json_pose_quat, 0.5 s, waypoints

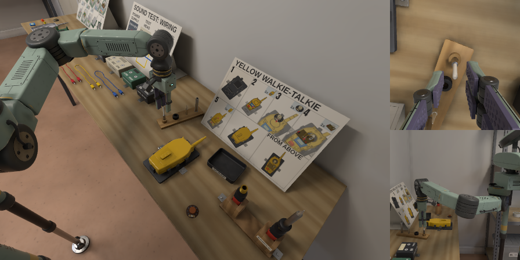R 692 -41 880, 0 0 -100, 0 100 0, 28. Base. Camera 298 -490 1407, 54 39 -75, 64 -76 6
{"arm": {"position": [0.692, -0.041, 0.880], "rotation": [0.001, 0.000, -1.000, -0.002], "gripper": 0.028}, "base": [0.000, 0.000, 0.000]}

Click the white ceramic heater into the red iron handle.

{"arm": {"position": [0.691, -0.042, 0.853], "rotation": [0.000, -0.001, -1.000, -0.001]}}
